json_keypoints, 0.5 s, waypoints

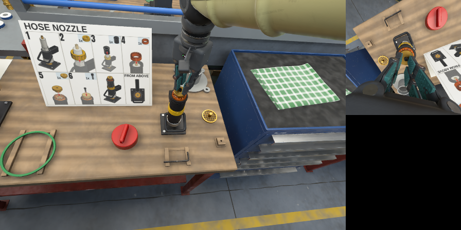R 724 -443 233, 0 -2 -100, 76 65 -1, 17. Camera 402 -285 599, 50 -22 -84, -24 -96 11
{"arm": {"points": [723.5, -440.8, 352.5, 710.0, -455.4, 232.7, 737.9, -431.2, 232.3]}}

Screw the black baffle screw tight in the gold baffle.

{"arm": {"points": [728.4, -428.2, 351.6, 732.2, -448.1, 231.9, 725.4, -411.9, 231.4]}}
